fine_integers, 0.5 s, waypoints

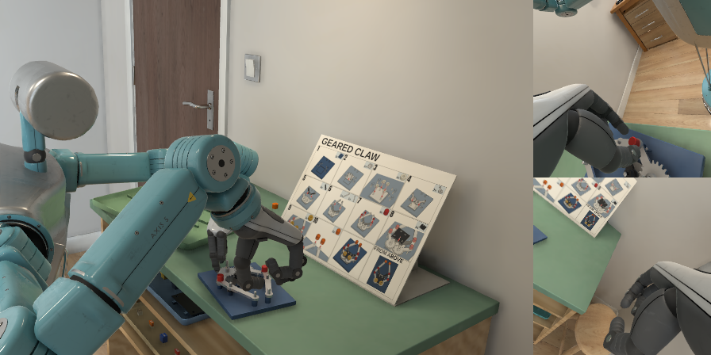R 490 -393 207, 0 0 -100, 99 15 0, 8, tips 18 30 107, 18 63 108, 6 43 74. L 504 -29 70, 0 0 -100, 43 90 0, 10, tips 16 -29 124, 15 -65 125, 7 -43 73. Base. Camera 272 -1008 574, 30 90 -30, 95 -30 5
49038,-39259,20750,20487,23778,57,791,1767,3036,10662,1773,6331,10800,639,4323,7365,50375,-2858,7024,6940,30607,-9,992,1580,-2910,12370,1508,-6502,12511,658,-4302,7320,0,0,0

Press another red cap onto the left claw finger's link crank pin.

49015,-39191,20784,20483,23774,40,787,1765,2974,10667,1769,6317,10789,637,4332,7387,51107,8883,8533,2638,31248,-68,1037,1567,-2892,12373,1506,-6567,12508,660,-4387,7459,-3,13,-1
